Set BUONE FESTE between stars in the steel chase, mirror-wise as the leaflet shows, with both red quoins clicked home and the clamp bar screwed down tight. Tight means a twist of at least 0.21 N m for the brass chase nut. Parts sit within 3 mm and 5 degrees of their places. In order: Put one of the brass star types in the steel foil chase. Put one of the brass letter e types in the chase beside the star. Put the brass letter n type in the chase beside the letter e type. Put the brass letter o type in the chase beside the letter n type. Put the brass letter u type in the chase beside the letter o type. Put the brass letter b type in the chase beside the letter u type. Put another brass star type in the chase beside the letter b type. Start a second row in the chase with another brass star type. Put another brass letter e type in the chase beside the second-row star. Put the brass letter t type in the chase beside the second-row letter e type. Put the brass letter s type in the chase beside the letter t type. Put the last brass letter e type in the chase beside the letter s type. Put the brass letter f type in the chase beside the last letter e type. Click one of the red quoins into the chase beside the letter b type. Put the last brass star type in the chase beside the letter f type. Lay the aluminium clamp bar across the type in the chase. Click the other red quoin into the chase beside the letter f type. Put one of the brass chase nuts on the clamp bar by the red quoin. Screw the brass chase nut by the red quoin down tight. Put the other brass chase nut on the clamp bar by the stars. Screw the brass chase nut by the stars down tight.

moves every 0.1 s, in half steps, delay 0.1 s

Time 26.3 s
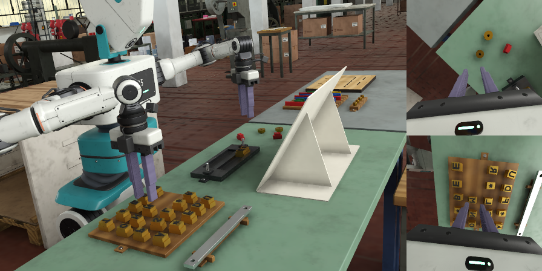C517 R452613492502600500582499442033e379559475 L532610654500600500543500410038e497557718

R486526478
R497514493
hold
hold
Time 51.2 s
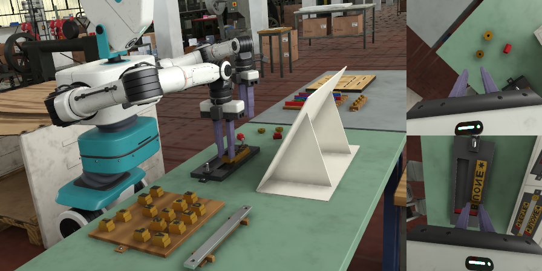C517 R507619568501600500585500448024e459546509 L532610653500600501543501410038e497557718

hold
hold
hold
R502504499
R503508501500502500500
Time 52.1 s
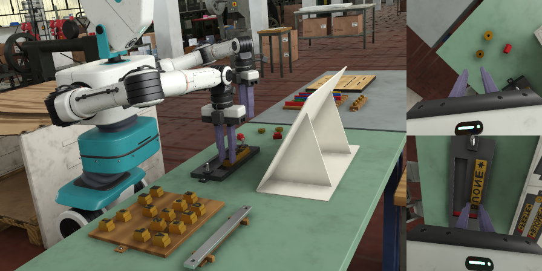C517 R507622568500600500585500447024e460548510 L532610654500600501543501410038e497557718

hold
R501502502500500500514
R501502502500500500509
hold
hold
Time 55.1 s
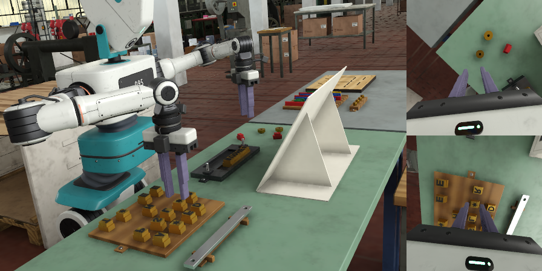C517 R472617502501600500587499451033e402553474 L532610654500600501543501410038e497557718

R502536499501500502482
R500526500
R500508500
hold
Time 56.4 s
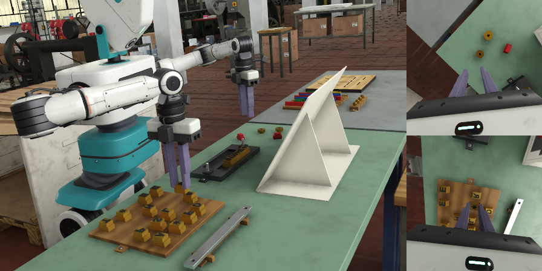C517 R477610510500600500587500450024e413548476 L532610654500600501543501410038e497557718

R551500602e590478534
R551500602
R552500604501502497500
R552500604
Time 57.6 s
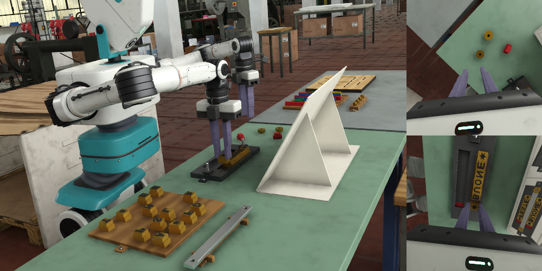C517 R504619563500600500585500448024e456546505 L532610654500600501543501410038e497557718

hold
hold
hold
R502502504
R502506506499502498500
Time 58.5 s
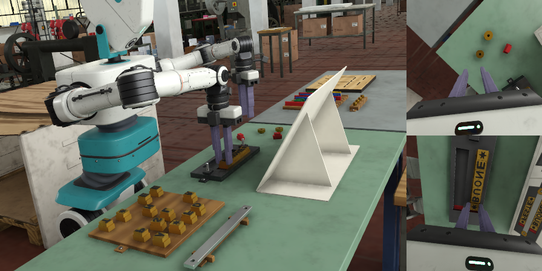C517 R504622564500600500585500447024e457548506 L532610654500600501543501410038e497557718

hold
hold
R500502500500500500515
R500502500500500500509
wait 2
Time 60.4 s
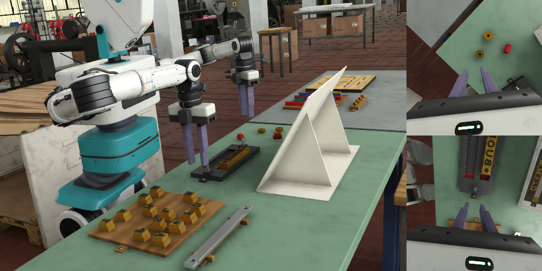C517 R481613539501600500584499446033e429544483 L532611654500600500543500410038e497557718

R413500410499502503500
R415502410499502503500
R414502408499502503500
R414500408499502503500
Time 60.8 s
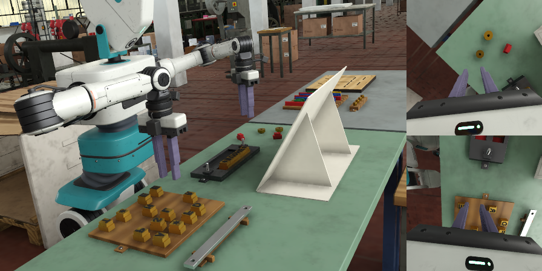C517 R462613519501600501583499445033e401551474 L532611654500600500543500410038e497557718

R415500410
R416500411499502503500
R417500413
R435510432498502501500
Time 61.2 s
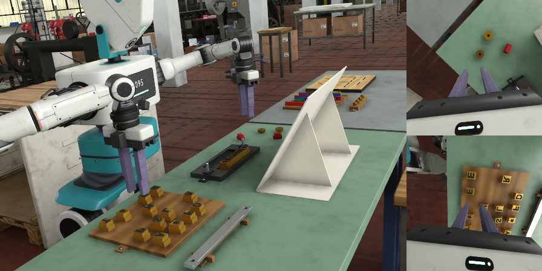C517 R445613503501600501583500444033e379558475 L532611654500600500543500410038e497557718

R462524460
R482526482
R494514492
hold
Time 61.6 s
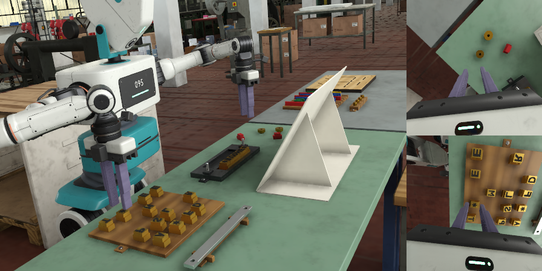C517 R437617495501600500582499443033e365563480 L532611654500600501543501410038e497557718

hold
R500500500
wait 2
R500520500501502502500
R500536500501502502482
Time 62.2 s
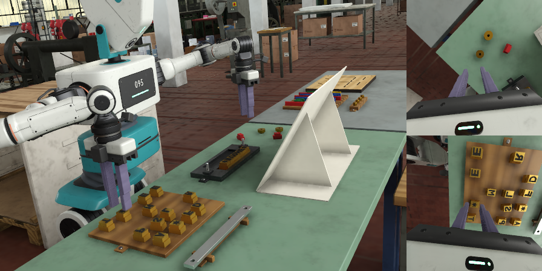C517 R437617495501600500582499443033e365563479 L532610654500600501543501410038e497557718

R500526500
hold
hold
R500500500
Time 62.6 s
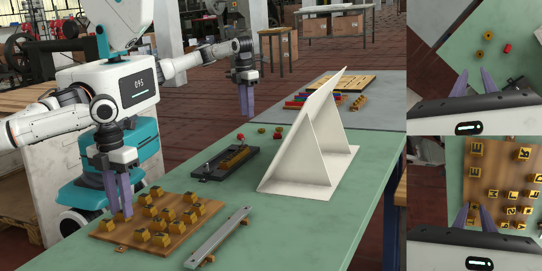C517 R437622495500600500582500443024e365564480 L532610654500600501543501410038e497557718

hold
R500496500
R500474500
R504450505
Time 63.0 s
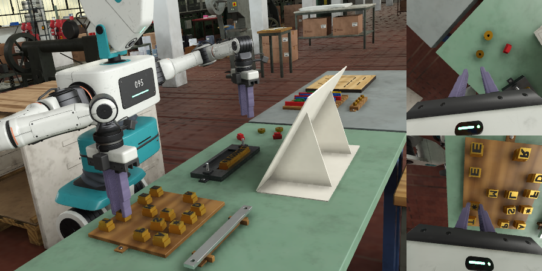C517 R437621495500600500582500443024e365564480 L532611654500600501543501410038e497557718

R521444530
R542452559
R557472580e597456477
R564492592500498500500e610450483
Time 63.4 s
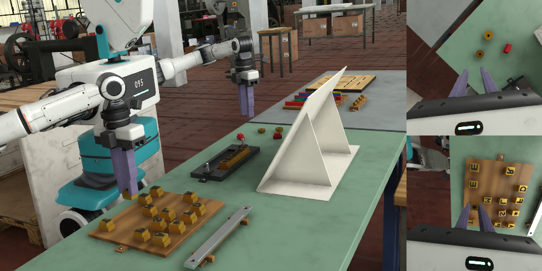C517 R446610506499600500582500443024e379557475 L532610654500600501543501410038e497557718

R567498598e618450492
R567502600502498499500e625454504
R569502599
R569500599504498498500
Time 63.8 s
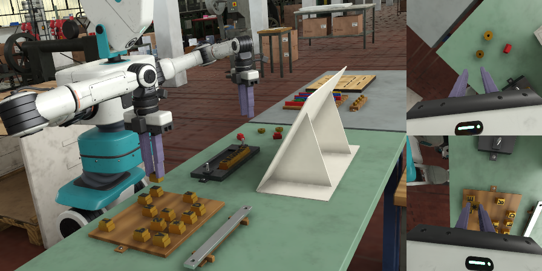C517 R459610525499600499583500444024e401549474 L532611654500600501543501410038e497557718

R570500601
R570500601501498497500e617472553
R570500601501498497500e612474566
R569500599501498497500e601482571
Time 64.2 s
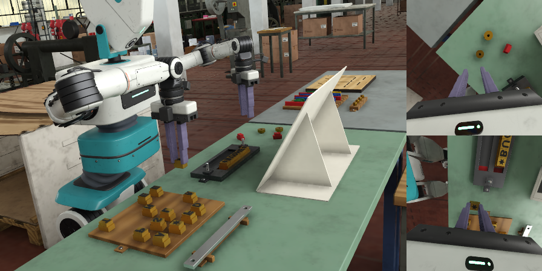C517 R476610549499600499583500445024e435540488 L532611654500600501543501410038e497557718

R571500598e592488577
R571500598503498497500e584494582
R569500599e575498588
R569500599502498499500e569502595
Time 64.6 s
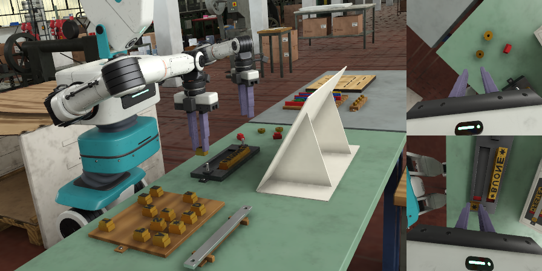C517 R489610568500600499584500446024e451538501 L532610654500600501543501410038e497557718

R571500598e560504598
R571502598503498497500
R565514588
R555528575501498497500
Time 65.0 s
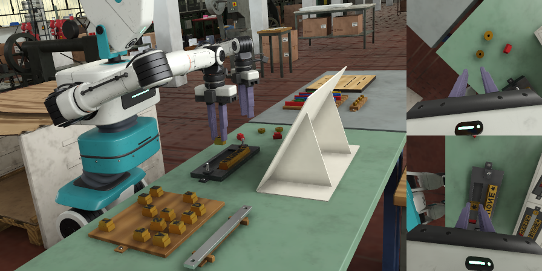C517 R504610590499600500585501447024e465539523 L532611654500600501543501410038e497557718

R535540542
R514542514
R506526498
R501510497
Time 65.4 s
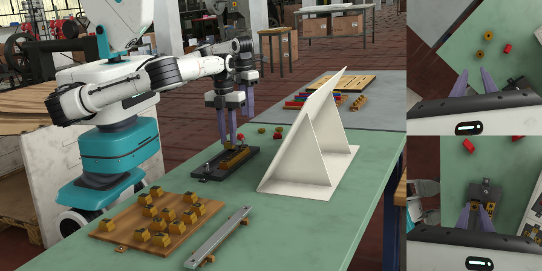C517 R510619598500600500585500448024e470545535 L532610653500600501543501410038e497557718

hold
R502500499
hold
hold
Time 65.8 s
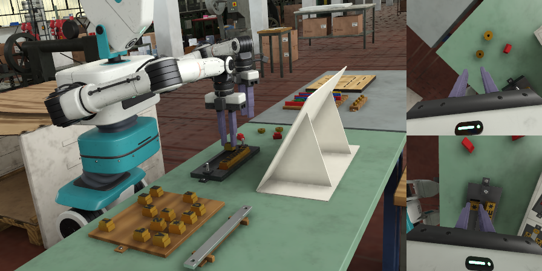C517 R510619598500600500585500448024e470545535 L532610654500600501543501410038e497557718

R501502502
R502506506
R504514505
R503518503
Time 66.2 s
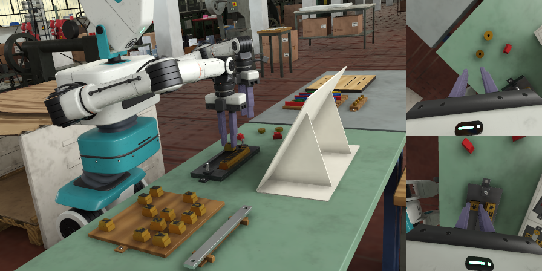C517 R511620598500600500585500448024e470546535 L532611654500600501543501410038e497557718

R501512502
hold
hold
R500502500500500500514
R500502500500500500509
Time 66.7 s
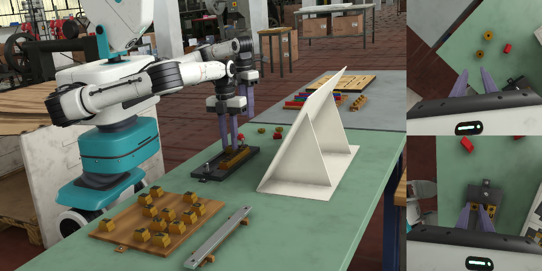C517 R511622598500600500585500448024e470547536 L532610654500600501543501410038e497557718

hold
hold
hold
hold
R500486500
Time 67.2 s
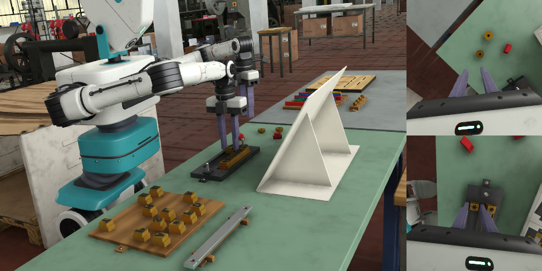C517 R511623598500600500585500448033e471547536 L532611654500600501543501410038e497557718

R500462500
R485452480
R460460445
R441476420
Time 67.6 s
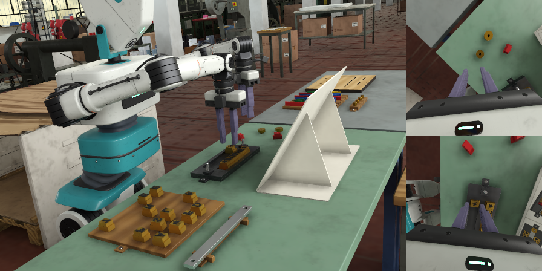C517 R508615595500600500585500448033e468542529 L532611654500600500543501410038e497557718

R430490410
R427498407
R428500404e438490402
R427500402
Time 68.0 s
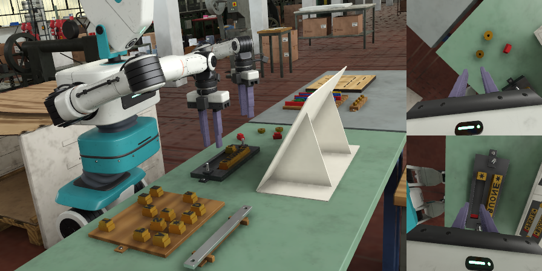C517 R495613578501600500585499448033e459540512 L532611654500600500543500410038e497557718

R425500403
R426502405
R428502404
R428500404
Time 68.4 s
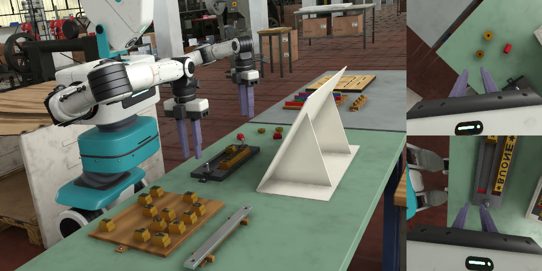C517 R479613557501600500585499448033e441541492 L532611654500600500543501410038e497556718

R428500404e386518439
R429500406e376520447
R430500410e375528459
R444508428
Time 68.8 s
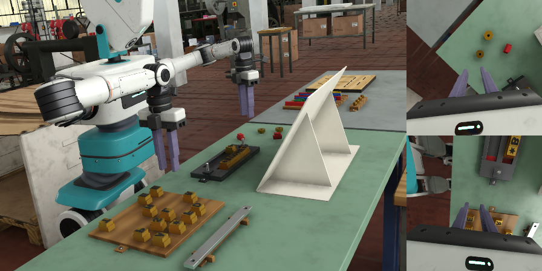C517 R463613537501600501585499448033e415545478 L532611654500600500543501410038e497557718

R468524459
R488526481
R497516493
hold
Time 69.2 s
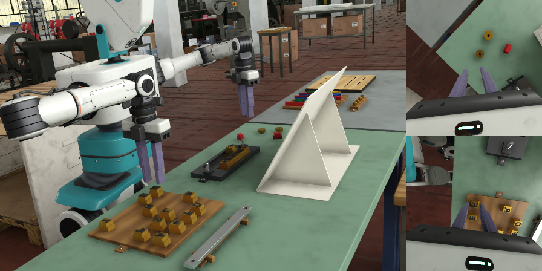C517 R455616526500600500585500448033e400551474 L532611654500600500543501410038e497557718

hold
hold
R500518500
R498534501500500500482
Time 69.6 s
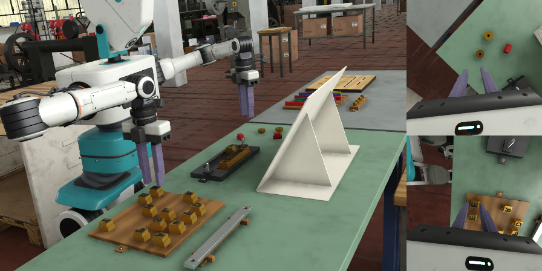C517 R455617526500600500585500448033e401551474 L532610654500600501543501410038e497557718

R498526501
hold
hold
R500496500
R502474499
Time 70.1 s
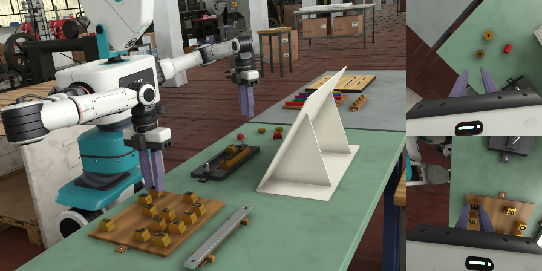C517 R454622526500600500585500448024e401553474 L532610654500600501543501410038e497557718

R506452504
R522444528
R543452556e580452521
R560472577e610454535
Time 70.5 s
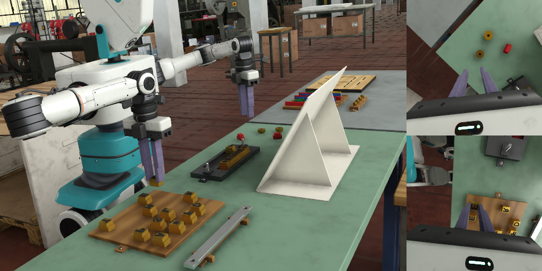C517 R458612530500600500585500448024e410546476 L531610653500600501543501410038e497557718

R569490588e619464546
R571500594e617472558
R572502596e607478566
R574500595
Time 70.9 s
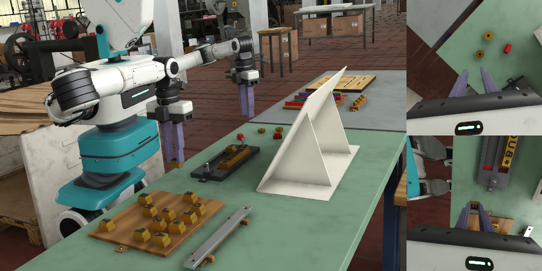C517 R473610550499600499585500448024e437539489 L532610654500600501543501410038e497557718

R573500593
R573500593
R573500593
R573500593
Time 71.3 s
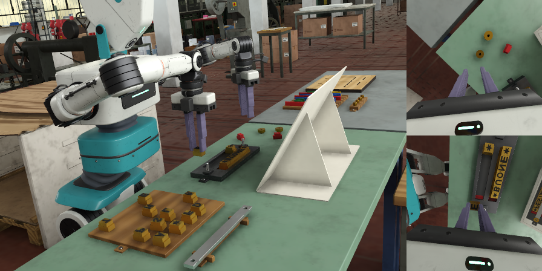C517 R489610571499600499585501448024e456538508 L532610654500600501543501410038e497557718

R572502591
R567516583
R557530570
R536540539
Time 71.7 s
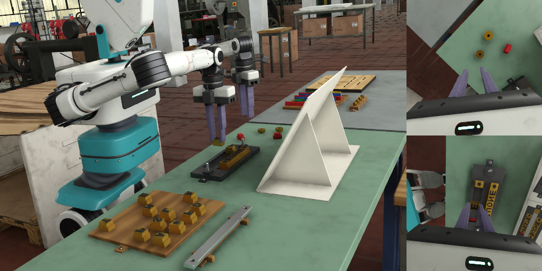C517 R503611588499600499585501448024e465540524 L532610654500600501543501410038e497557718

R514540512
R503526497
R500510496
hold
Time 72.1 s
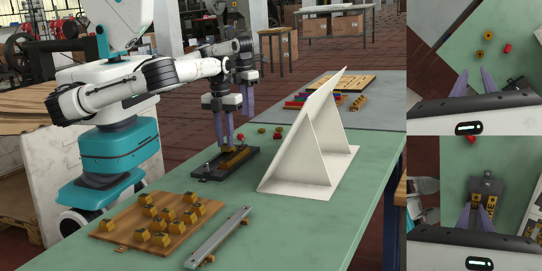C517 R507619593500600500585500448024e468544530 L532610653500600501543501410038e497557718

hold
R500500500
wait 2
R503502501
R504506505
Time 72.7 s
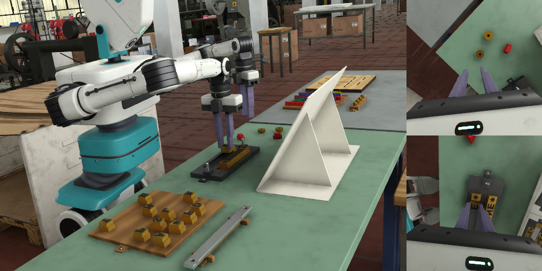C517 R507619593500600500585500448024e468545529 L532611654500600501543501410038e497557718

R502514506e502502506
R502518504e502502506
R501512502
hold
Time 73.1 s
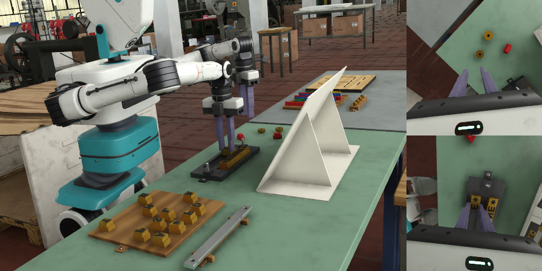C517 R508622594500600500585500448024e469545531 L532611654500600501543501410038e497557718

hold
R501502502500502500514
R501502502500502500509
hold
hold
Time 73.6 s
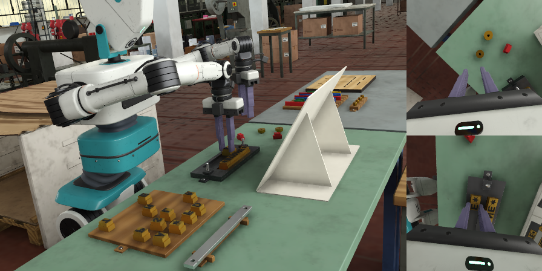C517 R508622594500600500585500447026e469545531 L532610654500600501543501410038e497557718

hold
hold
R499486498
R498460496
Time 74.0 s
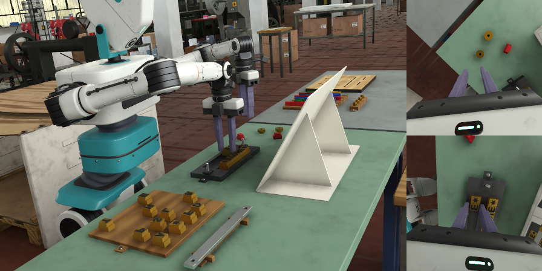C517 R508621594500600500585500447033e469545531 L532611654500600501543501410038e497557718

R486450476
R461462443
R441478416
R432490405
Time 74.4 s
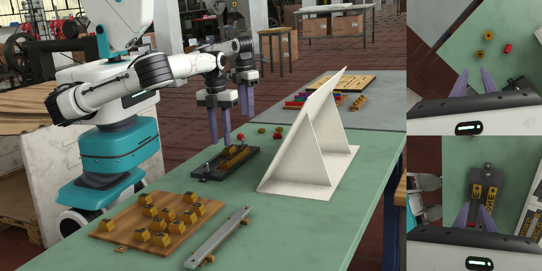C517 R500613583501600500585499447033e463540518 L532611654500600500543501410038e497557718

R429498402500498500500
R428502400
R428502400499500503500e419500410
R430500399e409500416
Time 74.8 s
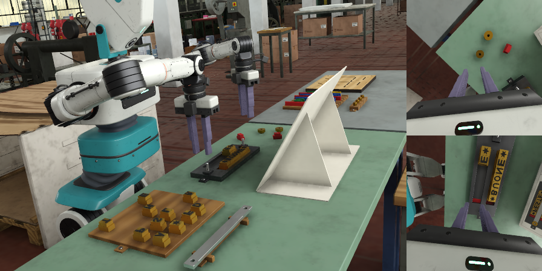C517 R486613564502600501585499448033e451540501 L532610654500600500543500410038e497557718

R430500399
R428502400
R428502400
R427500398
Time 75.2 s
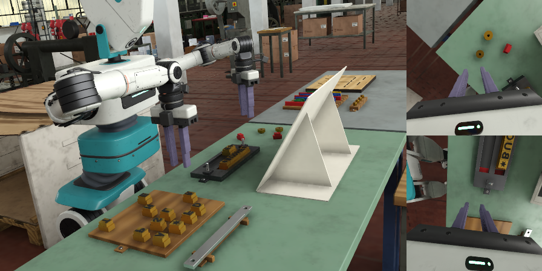C517 R469613539501600501585499447033e421544480 L532611654500600500543500410038e497557718

R429500397
R430500399
R428500400
R428500400
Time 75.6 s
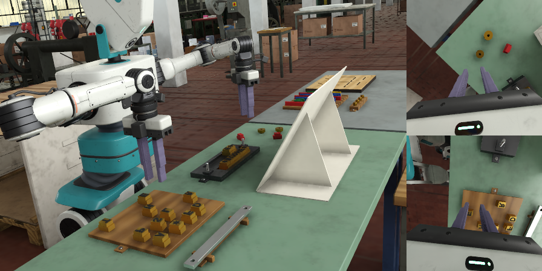C517 R455613520501600501585499447033e399551474 L532611654500600500543500410038e497557718

R430502399
R429502397
R430500399
R432500403e419540535
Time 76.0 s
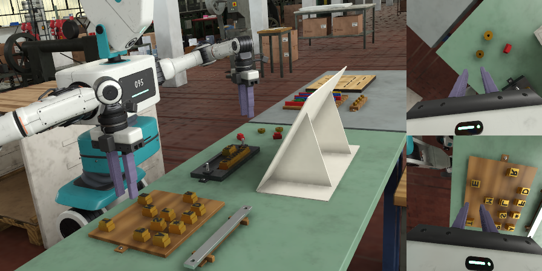C517 R437613495502600501585499447033e365563479 L532610654500600500543500410038e497557718

R444510423e443534530
R468524455
R487524479
R497514493
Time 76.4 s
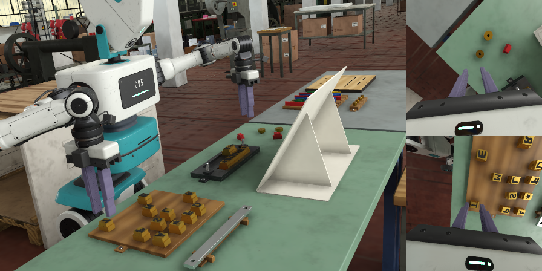C517 R429616485501600501585499448033e357568484 L532610654500600501543501410038e497557718

hold
hold
hold
R499520498
R499536498501500502482
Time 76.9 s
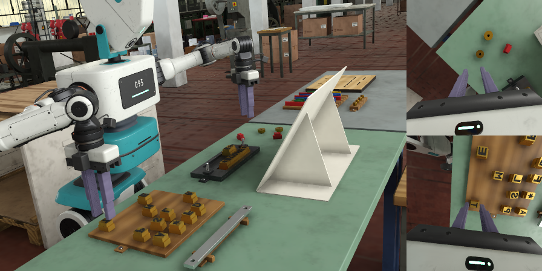C517 R429617484501600500585499447033e356568484 L532611654500600501543501410038e497557718

R499526498
R500508500
hold
hold
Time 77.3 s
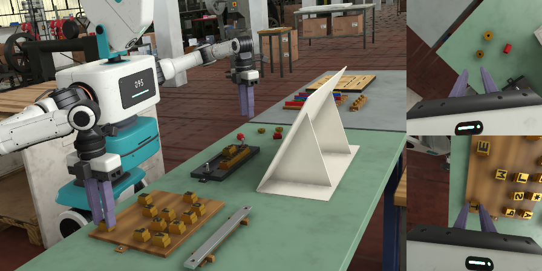C517 R429622484500600500585501447024e355568485 L532610654500600501543501410038e497557718

hold
R500496500
R500472500
R504448505
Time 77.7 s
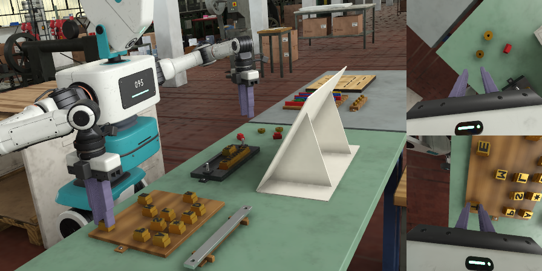C517 R429620484500600500585500448024e356568484 L532610654500600501543501410038e497557718

R524444531
R544454560
R560472581
R567490594
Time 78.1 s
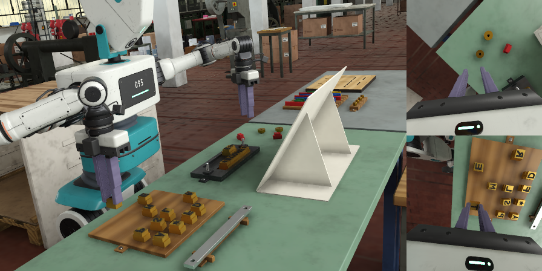C517 R438610496499600500585500447024e368562478 L532610654500600501543501410038e497557718

R569500599e600450474
R570502601
R572500600501500497500
R573500602
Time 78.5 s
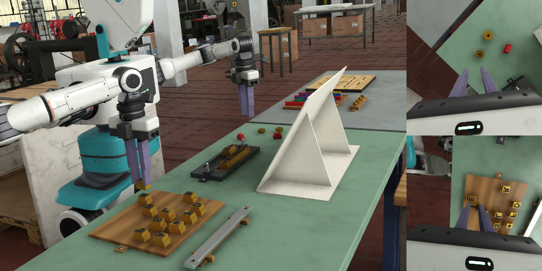C517 R453610517499600499585500448024e394551474 L532610654500600501543501410038e497556718

R573500602e629454520
R572500600e627458534
R572500600e623466546
R572500600e619474557
